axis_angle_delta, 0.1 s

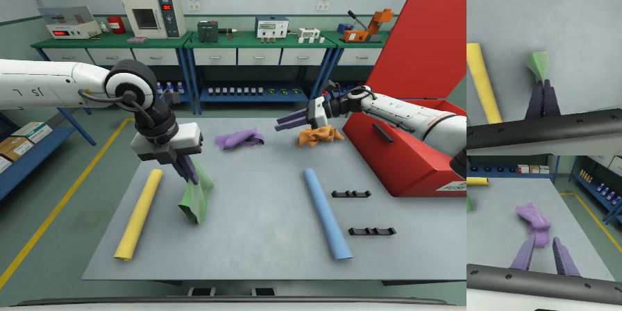R 668 -190 911, 28 77 -57, 94 -35 0, 39. L 385 110 938, 0 -15 -99, 4 -99 15, 3. Base. Head 0 48. Camera 149 0 1299, 67 0 -74, 0 -100 0

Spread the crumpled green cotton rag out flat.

right position: 0.0 0.0 0.0
left position: 0.0 1.4 -1.0; rotation: -1.00 0.00 0.00 3.0; gripper: 0.0
base: 0.0 0.0 0.0
